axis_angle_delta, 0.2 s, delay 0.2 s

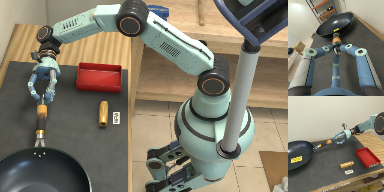R 567 152 136, -11 96 -26, 62 -14 -77, 25, tips 0 -19 146, 18 10 146, -19 11 146. Base. Camera 312 1032 1102, -7 -70 -72, -99 -4 13

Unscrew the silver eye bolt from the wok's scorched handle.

position: 0.0 0.0 0.0; rotation: 0.15 -0.97 0.18 0.3; gripper: 1.8; thumb: 0.0 0.6 0.0; index: -0.5 -0.3 0.0; middle: -0.1 0.1 0.0
base: 0.0 0.0 0.0
